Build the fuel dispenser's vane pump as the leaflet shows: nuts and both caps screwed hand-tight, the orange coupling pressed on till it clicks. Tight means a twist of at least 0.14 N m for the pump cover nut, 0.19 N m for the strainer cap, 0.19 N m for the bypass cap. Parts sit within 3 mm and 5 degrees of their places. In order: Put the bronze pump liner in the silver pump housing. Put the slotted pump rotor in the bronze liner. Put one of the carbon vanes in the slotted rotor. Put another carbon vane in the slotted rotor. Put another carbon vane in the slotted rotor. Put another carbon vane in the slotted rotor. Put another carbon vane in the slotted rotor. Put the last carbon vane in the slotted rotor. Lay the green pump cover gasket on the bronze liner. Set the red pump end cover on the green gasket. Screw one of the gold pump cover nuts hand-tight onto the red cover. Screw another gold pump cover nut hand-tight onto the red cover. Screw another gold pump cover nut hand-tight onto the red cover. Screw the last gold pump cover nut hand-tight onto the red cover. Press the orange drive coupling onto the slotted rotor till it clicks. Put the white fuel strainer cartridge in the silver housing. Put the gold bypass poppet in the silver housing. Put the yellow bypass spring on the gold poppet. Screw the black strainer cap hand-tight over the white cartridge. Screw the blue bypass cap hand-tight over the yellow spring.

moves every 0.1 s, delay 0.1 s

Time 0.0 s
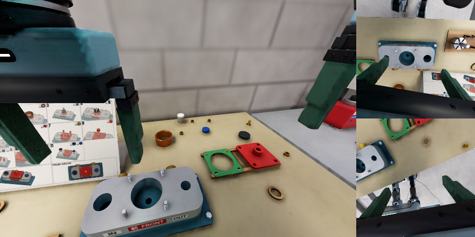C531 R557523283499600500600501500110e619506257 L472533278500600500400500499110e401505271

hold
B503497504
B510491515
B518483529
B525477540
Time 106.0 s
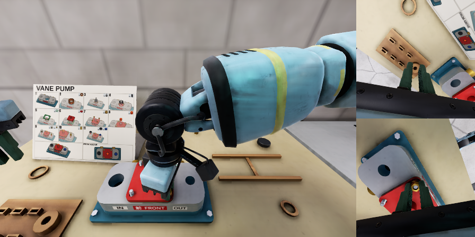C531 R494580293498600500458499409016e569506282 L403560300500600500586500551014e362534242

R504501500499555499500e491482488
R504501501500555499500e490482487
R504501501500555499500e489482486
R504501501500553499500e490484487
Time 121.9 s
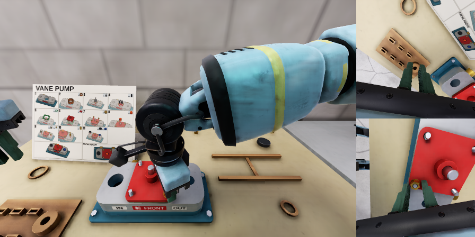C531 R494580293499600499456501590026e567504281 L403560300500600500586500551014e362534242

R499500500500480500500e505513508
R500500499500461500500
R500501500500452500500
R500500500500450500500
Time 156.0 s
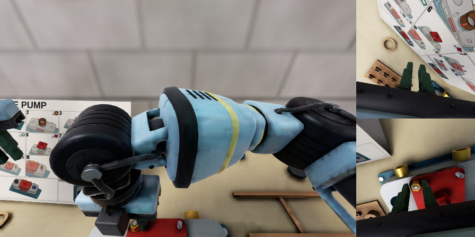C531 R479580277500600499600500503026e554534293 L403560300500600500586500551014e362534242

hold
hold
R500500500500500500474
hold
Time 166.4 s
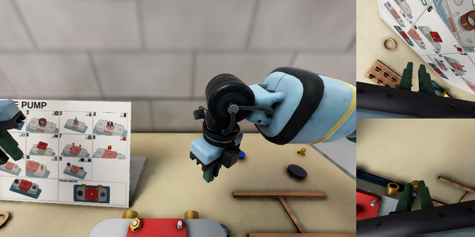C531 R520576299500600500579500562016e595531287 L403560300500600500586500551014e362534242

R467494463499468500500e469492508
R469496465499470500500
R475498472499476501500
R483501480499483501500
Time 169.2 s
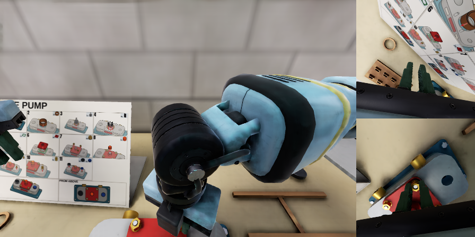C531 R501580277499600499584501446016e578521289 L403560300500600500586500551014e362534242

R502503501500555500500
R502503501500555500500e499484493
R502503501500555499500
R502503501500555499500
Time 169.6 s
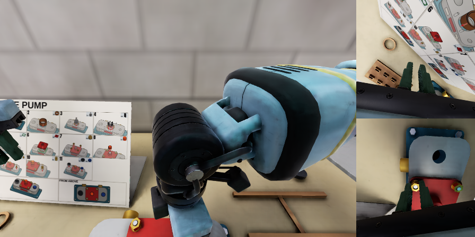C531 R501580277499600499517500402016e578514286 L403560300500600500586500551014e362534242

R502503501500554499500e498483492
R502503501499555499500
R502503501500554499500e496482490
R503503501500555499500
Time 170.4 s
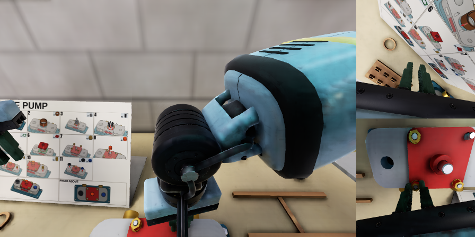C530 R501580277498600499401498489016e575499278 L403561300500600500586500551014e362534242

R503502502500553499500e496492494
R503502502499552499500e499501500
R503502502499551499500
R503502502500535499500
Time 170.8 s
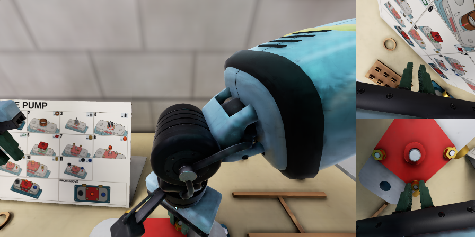C531 R501580277498600499422499563016e573495274 L403561300500600500586500551014e362534242

R502502502501515499500
hold
hold
R503502502500500499510
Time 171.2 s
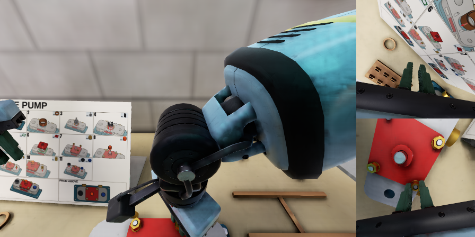C531 R501580277498600499438500579016e572493272 L403560300500600500586500551014e362534242

hold
R501501501
hold
R499500500501499499500e500503503
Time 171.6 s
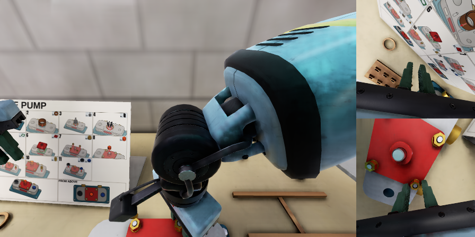C531 R502581277499600499438500578026e572493272 L403560300500600500586500551014e362534242

R499500499500482500500e509522517
R499500499499460500500e517547533
R500501500500449500500e516557535
R500501501501448501500
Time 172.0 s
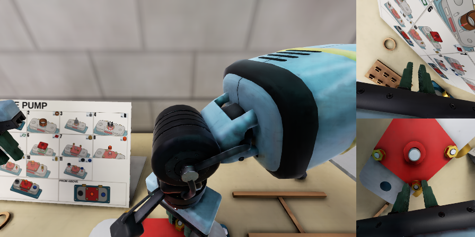C531 R502581277499600499412500548026e576503280 L403560300500600500586500551014e362534242

R500500500500448500500
R499499499500448500500
R499500500500448500500
R500501500500447500500
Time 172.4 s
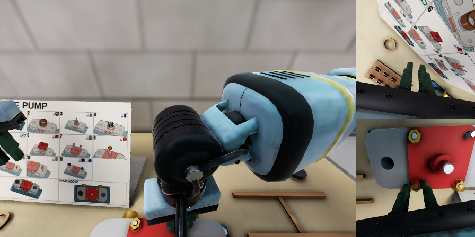C531 R502581277499600499404499471026e578517287 L403561300500600500586500551014e362534242

R500501500500447500500
R500500500500447500500
R500500500500448501500e500511503
R500500499500447501500
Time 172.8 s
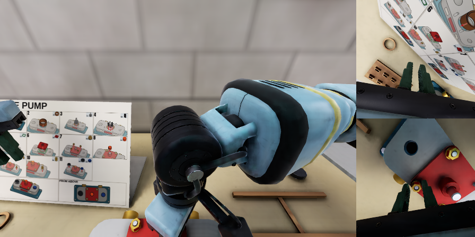C531 R502581277500600499454499411026e578524290 L403561300500600500586500551014e362534242

R500500499501447500500
R500500500501447500500e500506502
R500501500500447500500
R500500500500447500500e499508502
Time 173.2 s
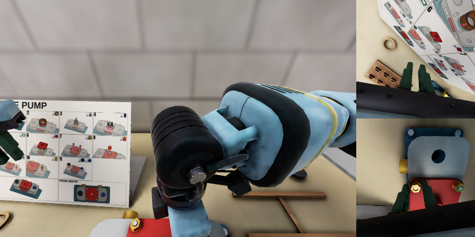C531 R502581277499600500533500406026e578528291 L403560300500600500586500551014e362534242

R499500500500447500500
R499500500500447500500
R500500500500448500500
R500500500500448500500e499509502
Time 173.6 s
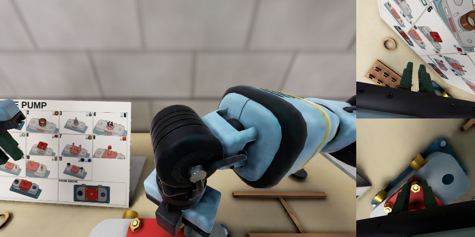C531 R502580277499600499591500458026e577532292 L403560300500600500586500551014e362534242

R500500500500447500500
R500500500500447500500
R500500500500447500500e498507501
R500500500501447500500 Le500500500
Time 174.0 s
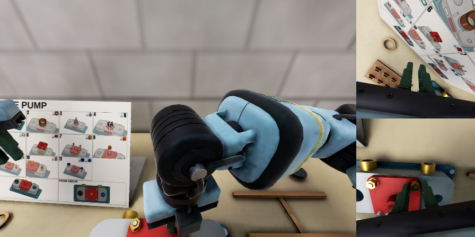C531 R502581277499600499593501537026e577537293 L403561300500600500586500551014e362534242

R500501500501447500500
R500501499500449500500
R500499500500465500500
R500500500
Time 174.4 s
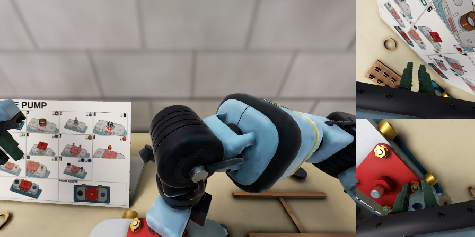C531 R502581277499600499542501591026e576541293 L403560300500600500586500551014e362534242

R500500500500498500500
R500500500500500500474
hold
hold
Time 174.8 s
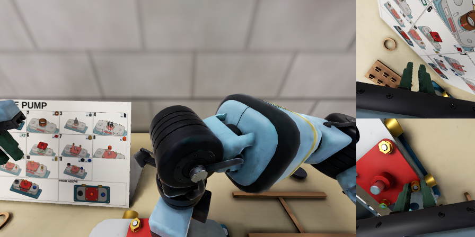C531 R502581277499600499537501593017e576542293 L403560300500600500586500551014e362534242

hold
R500500500500502500500
R500500500500518500500e501493499
R500500500500539500500
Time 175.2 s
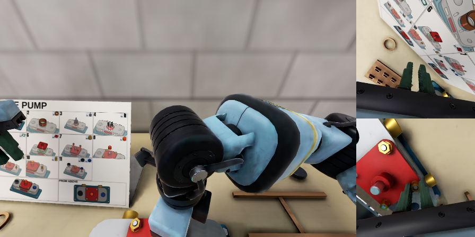C531 R502581277499600499542501591016e576542293 L403560300500600500586500551014e362534242

R500500500500550500500
R500500500500552500500
R500500500500553500500e502488498 Le500501500
R500500501500553500500
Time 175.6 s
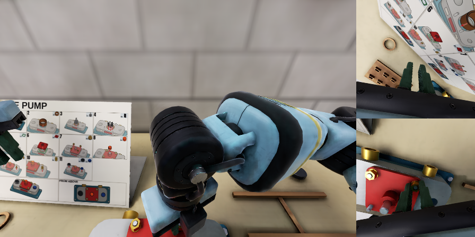C531 R502581277499600499592501539016e576539293 L403561300500600500586500551014e362534242

R501500501499553500500
R501500501499553500500
R501500501500552499500e500486497
R501500501500553499500
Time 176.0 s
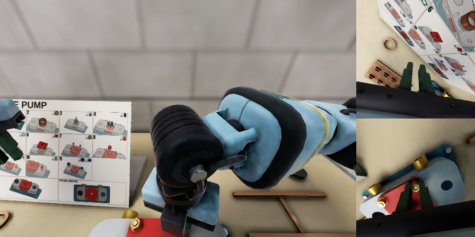C531 R502580277499600499592501461016e577534292 L403560300500600500586500551014e362534242

R501500501500554500500
R501500501500553500500
R501500501500552499500e501487497
R501500501500553500500
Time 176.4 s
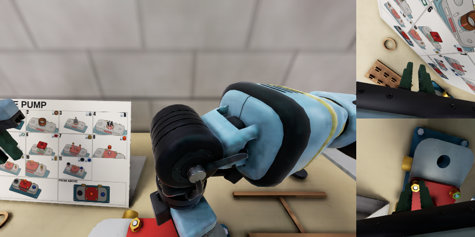C531 R502580277499600499535500406016e578529291 L403560300500600500586500551014e362534242

R501500501500553500500e501484495
R502500501499553499500
R502500501499553499500
R502499501500553499500
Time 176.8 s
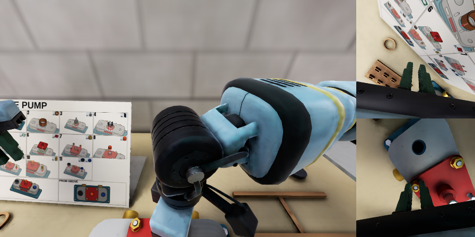C531 R502581277499600499457499410016e578523289 L403560300500600500586500551014e362534242

R502499501500553500500e500485494
R502499501500553500500
R502499501500553499500
R502499501500553499500e498482492
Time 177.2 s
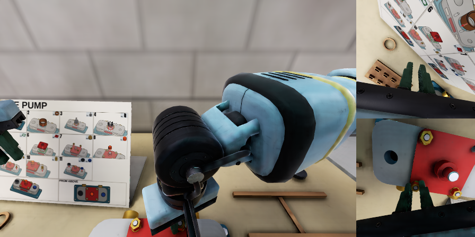C531 R502581277499600499405498469016e578517287 L403560300500600500586500551014e362534242

R502499501500553499500
R502499501500553499500
R502499501500553499500
R502499501500551499500e497481490
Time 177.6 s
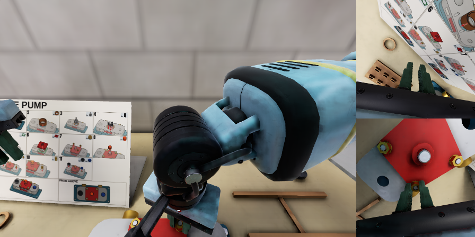C531 R502581277499600499412499547016e577510284 L403560300500600500586500551014e362534242

R502499501500535500500
hold
R502499501500502499500
hold
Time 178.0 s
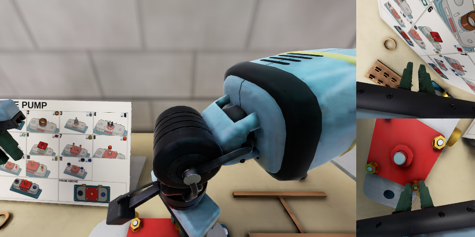C531 R502581277499600499438500579016e576505281 L403560300500600500586500551014e362534242

R502499501500500499510
hold
R501499501
hold
R500500500500498500500
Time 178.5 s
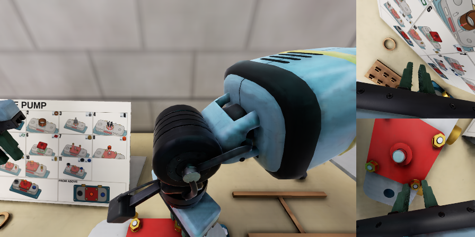C531 R502580277499600499438500579026e576505281 L403560300500600500586500551014e362534242

R500500499500481500500e503514508
R500500499500461500500e505526514
R500501500500450500500
R500501500500448500500
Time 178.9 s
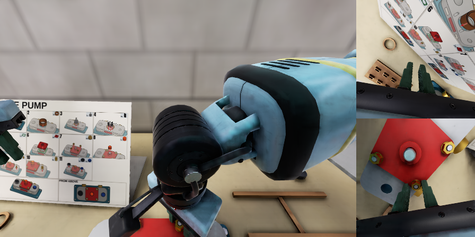C531 R502580277499600499418500557026e577510284 L403560300500600500586500551014e362534242

R499500500500447500500
R499500500500447500500
R500500500500447500500e501512505
R500500500500448500500
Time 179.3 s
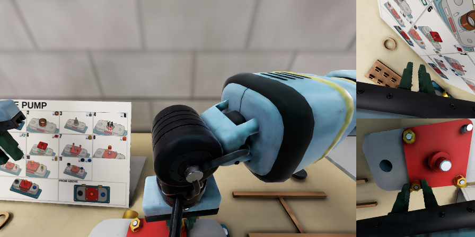C531 R502581277499600499402499480026e578519288 L403560300500600500586500551014e362534242

R500500500500447500500
R500500500500447500500
R500500500500447500500e500513504
R500501500500448501500
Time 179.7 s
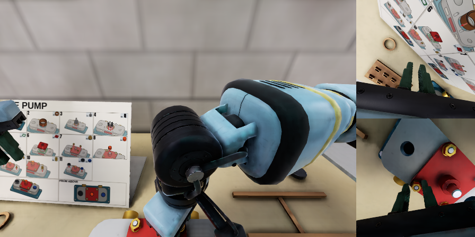C531 R502581277500600499446499416026e578525290 L403561300500600500586500551014e362534242

R500500500500447501500e500505501
R500500500500447500500
R499500500500448500500e497507502
R500500499500447500500
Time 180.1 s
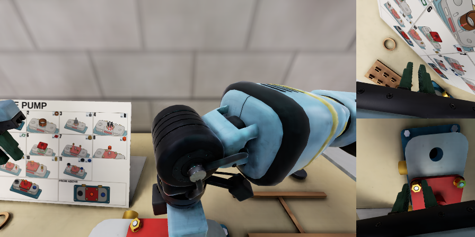C531 R502581277499600499523499403026e578528291 L403560300500600500586500551014e362534242

R500500500500447500500
R500500500501448500500
R500500500500447500500e498509502
R500500500500447500500
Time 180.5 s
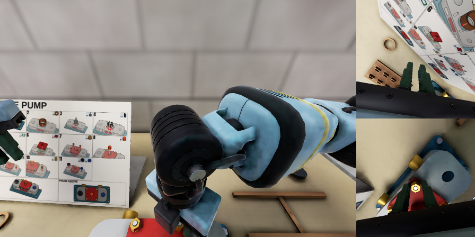C531 R502581277499600499586500449026e577533292 L403560300500600500586500551014e362534242

R499501500500448500500
R500500499500448500500
R500500500500447500500e499506501
R500500500500447500500
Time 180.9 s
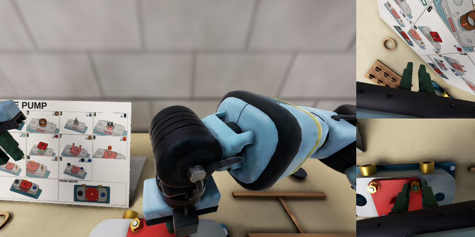C531 R502581277499600499596501527026e576538293 L403561300500600500586500551014e362534242

R500500500500448500500
R500500500500449500500e498501500
R500500500500465500500
R500500500500487500500
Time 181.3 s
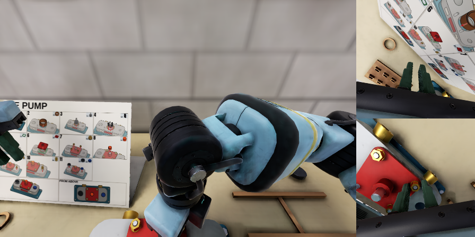C531 R502581277500600499548501588026e576541293 L403561300500600500586500551014e362534242

hold
R500500500500500500474
hold
hold
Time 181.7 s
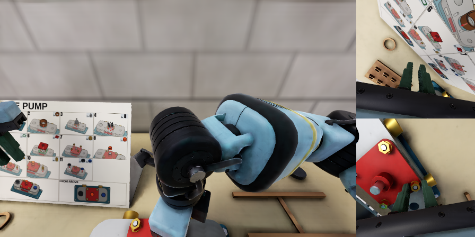C531 R502581277500600499537501593021e576541293 L403561300500600500586500551014e362534242

hold
R500500500500502500500
R500500500500518500500
R500500500500539500500
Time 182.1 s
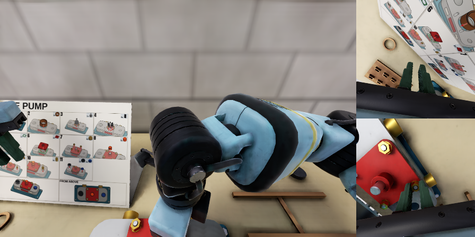C531 R502581277499600499541501591016e576541293 L403561300500600500586500551014e362534242

R500500500500550500500e503489498 Le500500499
R500500500500552500500
R500500500500553500500
R501500501500553500500
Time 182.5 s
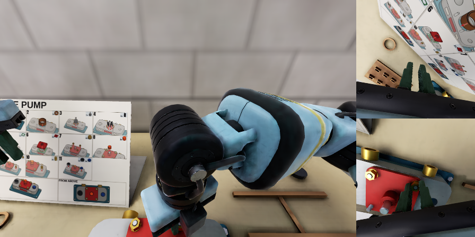C531 R502580277499600499592501539016e577536293 L403560300500600500586500551014e362533242

R501500501500553500500e502487497
R501500501500553500500
R501500501500553500500
R501500501500553500500
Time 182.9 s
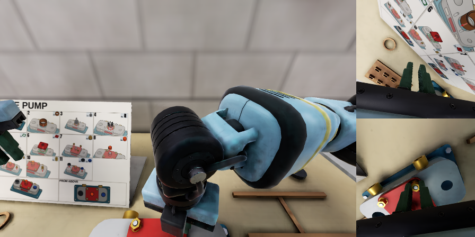C531 R502581277499600499592501460016e578532292 L403561300500600500586500551014e362534242

R501500501500553500500e500486496
R501500501499553500500
R501500501499553500500
R501500501500553499500e501486496
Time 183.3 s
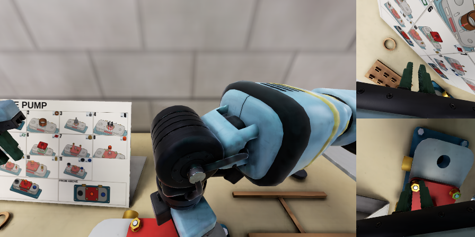C531 R502581277499600499535500406016e578527290 L403560300500600500586500551014e362533242

R502500501500553499500
R502500501500553499500
R502500501500553499500e499483494
R502500501500553499500
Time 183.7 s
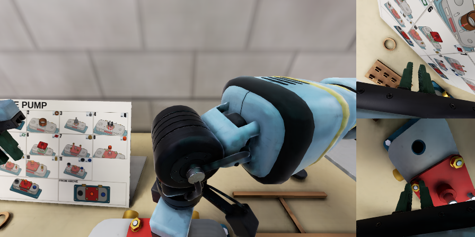C531 R502581277499600499457499410016e578521289 L403560300500600500586500551014e362533242

R502500501499553499500
R502500501499553500500
R502499501500553499500e499482492
R502499501500553499500
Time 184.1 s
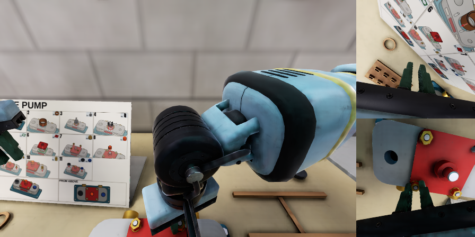C531 R502581277499600499405498469016e578515286 L403560300500600500586500551014e362533242

R502499501500553499500
R502499501500553499500e497481490
R502499501500553499500
R502499501500551499500
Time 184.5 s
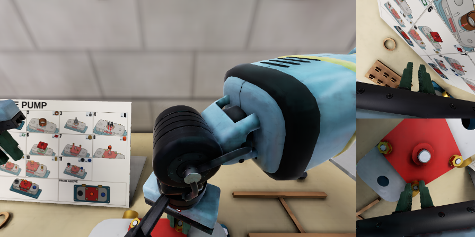C531 R501581277499600499412499547016e577507282 L403560300500600500586500551014e362533242

R502499501500535499500
R502499501500514499500
hold
hold
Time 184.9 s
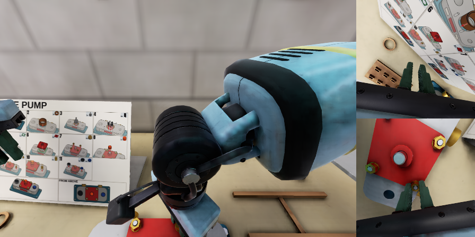C531 R501581277499600499438500579016e576502280 L403560300500600500586500551014e362533242

R502499502500500499510
hold
hold
hold
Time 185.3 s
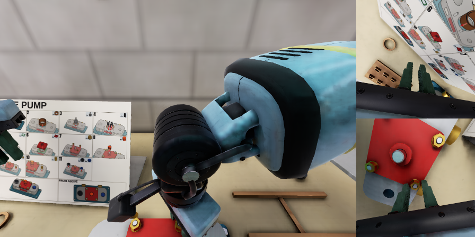C531 R502580277499600499439500579026e575502279 L403560300500600500586500551014e362533242

R499500499500491500500e502508505
R499500499500472500500e505520512
R501501500500457500500
R500501500500451500500
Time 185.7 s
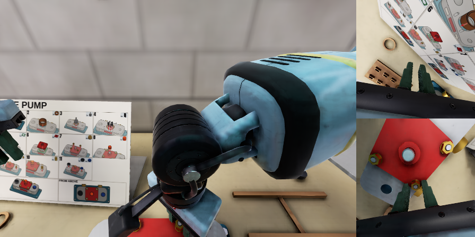C531 R502580277499600499419500559026e576506282 L403560300500600500586500551014e362533242

R499500499500450500500
R500500500500450500500
R500500500500451500500
R500500500500450500500e501511505
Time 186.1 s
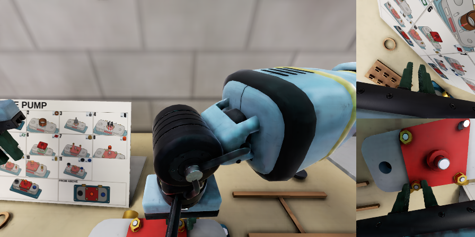C531 R502580277499600499401499487026e578515286 L403560300500600500586500551014e362533242

R500500500500450500500
R500500500500450500500
R500500500500450500500
R500500500500450501500
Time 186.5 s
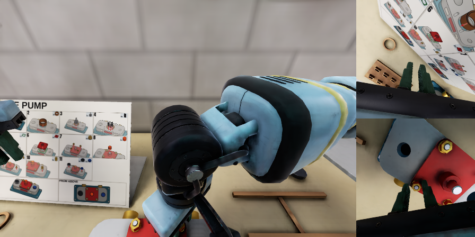C531 R502581277500600499438499422026e578521288 L403561300500600500586500551014e362534242

R500501500500451501500e500511503
R500500500500450500500
R499500499500450500500e498506502
R499500500500450500500
